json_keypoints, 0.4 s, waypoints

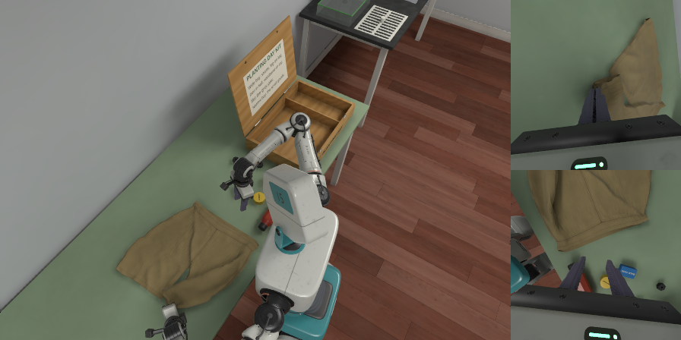R 352 -215 176, 6 4 -100, 74 -67 2, 50. L 435 268 34, 39 -40 -83, 58 -59 56, 3. Base. Camera -30 551 1621, 22 -54 -81, -92 -38 0
{"right": {"points": [344.1, -219.6, 295.4, 325.6, -191.8, 174.9, 378.0, -238.8, 176.5]}, "left": {"points": [387.9, 316.4, 133.7, 441.5, 261.3, 40.8, 428.2, 274.8, 28.0]}, "base": [0.0, 0.0, 0.000]}

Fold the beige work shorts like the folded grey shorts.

{"right": {"points": [296.9, -175.3, 275.6, 271.8, -151.9, 155.3, 330.7, -190.5, 156.1]}, "left": {"points": [388.9, 316.6, 133.5, 441.4, 262.1, 39.8, 429.7, 274.1, 28.5]}}
